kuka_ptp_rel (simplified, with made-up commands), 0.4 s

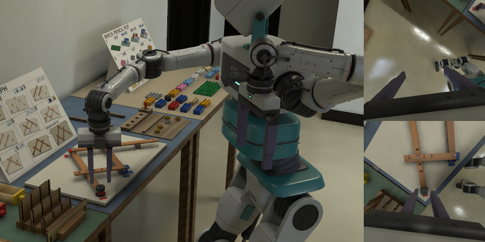R joints 88 -1 -98 46 94 -83 148, 580 -16 74, 0 0 -100, -98 21 0, 41. L joints 24 120 -1 119 126 -97 24, 282 403 320, 0 0 -100, 0 -100 0, 128. Torso joints 337. Base. Camera 924 1537 942, -34 -86 -39, -94 35 4

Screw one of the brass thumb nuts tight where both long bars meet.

R: PTP_REL {A1 2.70, A2 15.37, A3 1.50, A4 24.32, A5 -1.17, A6 -1.69, A7 -7.97}
R: GRIP(35.8)
L: PTP_REL {A1 0.13, A2 -0.09, A3 -0.19, A4 0.04, A5 -0.10, A6 0.01, A7 -0.03}
